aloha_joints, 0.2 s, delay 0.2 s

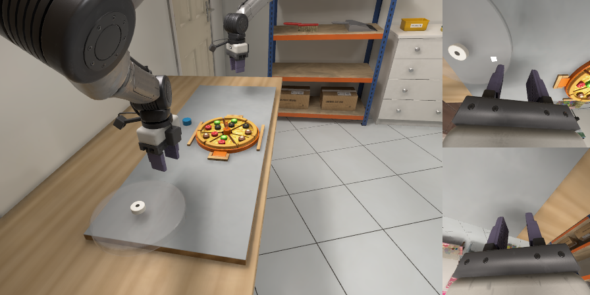R joints -5 69 -51 126 35 -65 18, 208 -341 127, 0 0 -100, 64 -77 0, 35. L joints 38 63 -100 121 34 -59 -114, 241 299 102, 0 0 -100, -18 -98 0, 44. Torso joints 581. Base. Camera -70 800 495, 26 -80 -54, -96 -27 -6
[0.671, 1.102, -1.746, 2.103, 0.602, -1.036, -1.998, 0.47, -0.085, 1.203, -0.899, 2.196, 0.607, -1.134, 0.323, 0.37, 0.581, 0.000, 0.000, 0.000]

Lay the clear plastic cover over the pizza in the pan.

[0.696, 1.257, -1.742, 1.940, 0.767, -0.814, -2.198, 0.47, -0.085, 1.204, -0.898, 2.196, 0.607, -1.135, 0.323, 0.37, 0.581, 0.000, 0.000, 0.000]
